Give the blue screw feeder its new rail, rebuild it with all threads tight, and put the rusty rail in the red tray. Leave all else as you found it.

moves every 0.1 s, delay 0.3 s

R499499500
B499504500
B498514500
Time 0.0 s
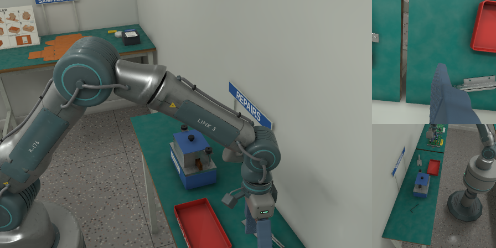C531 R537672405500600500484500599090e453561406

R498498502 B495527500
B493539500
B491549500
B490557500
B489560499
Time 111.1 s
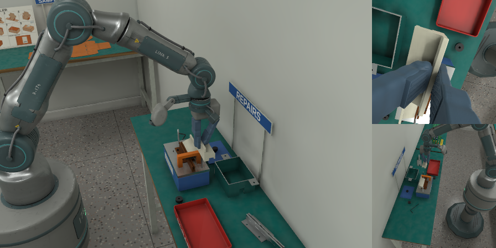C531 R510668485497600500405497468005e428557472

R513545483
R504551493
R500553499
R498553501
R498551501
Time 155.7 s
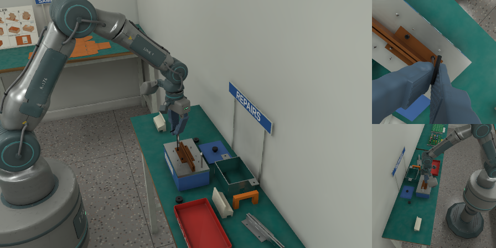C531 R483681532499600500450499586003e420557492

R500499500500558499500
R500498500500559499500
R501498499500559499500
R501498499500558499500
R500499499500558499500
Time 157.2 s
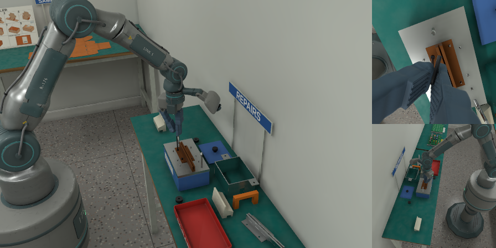C531 R484681533501600500595499469003e420558493

hold
R499500499
R499500499
R499500499
R499500499
hold
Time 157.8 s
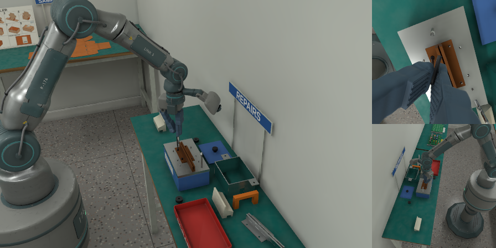C531 R484682533501600500595499469003e421558493

hold
hold
R499499499501476500500
R498499499501451500500
R498499499501442500500
R498499499500442500500
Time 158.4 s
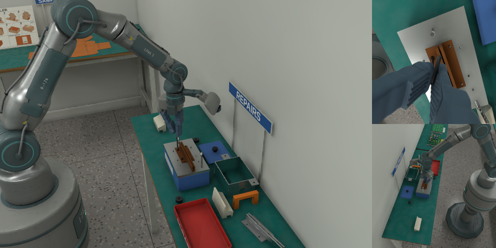C531 R484683533501600500596499473003e421558493

R498499499500442500500
R498499498501442500500
R498499498501442500500
R498499498500442500500
R499499498500442500500
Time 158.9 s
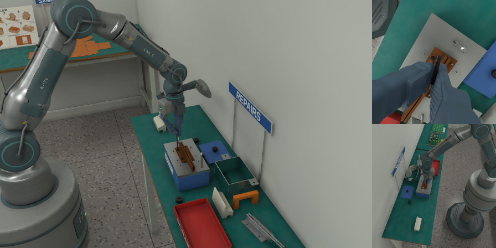C531 R483683534500600500568499573003e421558493

R499499498500442500500
R499499497500442500500
R500499497500442500500
R500499498500442500500
R500499498500442500500
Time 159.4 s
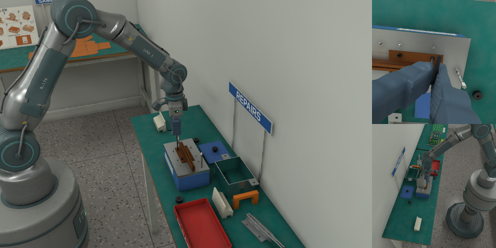C531 R483683533500600501455499589003e420558493

R500499498500442500500
R500499498500442500500
R501498499500442500500
R501498499499442500500
R501498499499442499500
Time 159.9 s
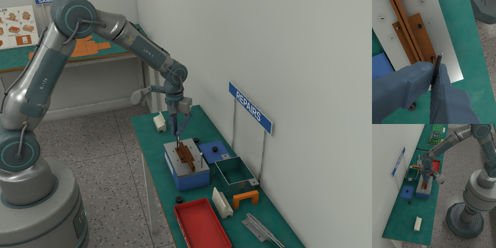C531 R483683532499600500401499511003e421558493

R500498499500442499500
R500498499500442499500
R501498500500442499500
R500498500500442499500
R500498500500446499500
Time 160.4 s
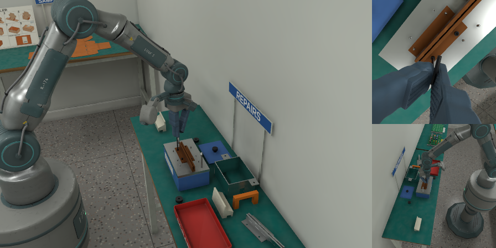C531 R484683532500600499456499410003e421558493

R500498500500466499500
hold
hold
hold
R500496498500503500500
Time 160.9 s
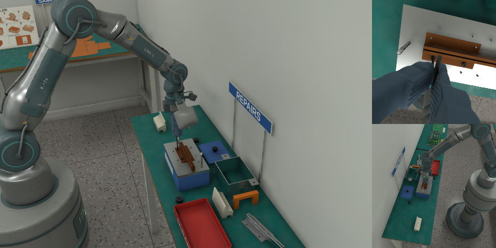C531 R484682533501600499528499404003e421558493

R500494498500506500500
R499495498500512499500
R498496499500520500500
R498498499500535500500
R499499498500550500500
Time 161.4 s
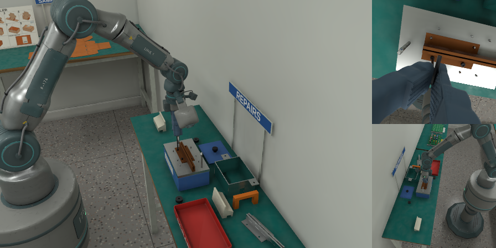C531 R485681533501600499521499402003e420558493

R498499498500557500500
R498498498500558500500
R498498498500558500500
R498499498501558500500
R498499499501558500500
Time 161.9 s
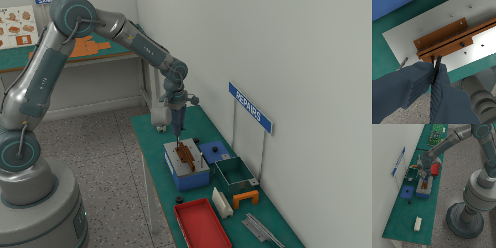C531 R484681532501600498442499418003e420558493

R497499499501558501500
R497499500500559500500
R498499500500559500500
R498498501500558500500
R499498500501558500500
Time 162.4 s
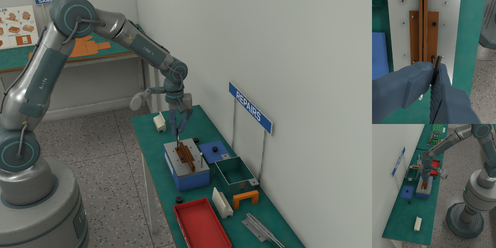C531 R483681532499600500401499515003e420557492

R499499500501559499500
R499499500500559499500
R500498500500558500500
R500498500500558500500
R500499500500559499500
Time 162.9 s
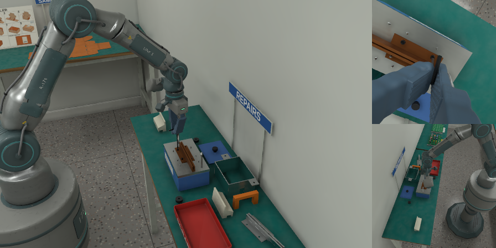C531 R483681533499600501471499596003e420557492

R500499500500559499500
R501498499500558499500
R501498499500558499500
R501499499500559499500
R500499499500557500500
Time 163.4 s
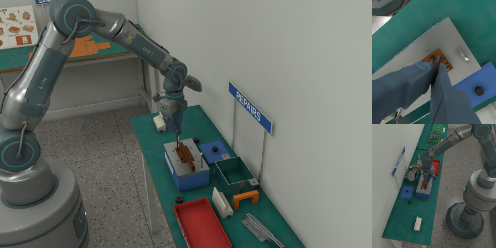C531 R484681533500600501580499560003e420557492

R500499498500545500500
R499499498499530500500
R499499499499516500500
hold
hold
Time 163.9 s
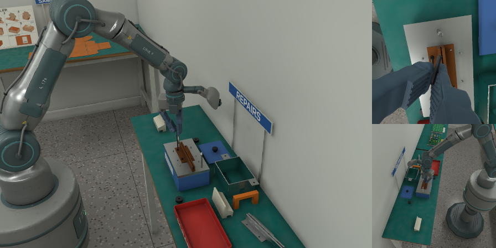C531 R484681533501600501597499478003e420557493

hold
R499499498501501500500
R499500498
R499501499
R499501499
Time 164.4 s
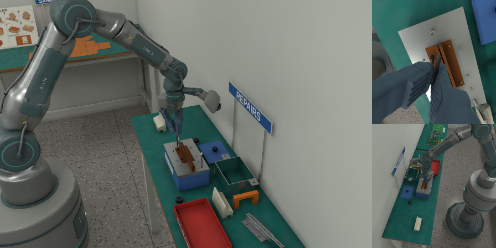C531 R484681533501600500595499469003e420558493

R499500499
R499500499
hold
hold
hold
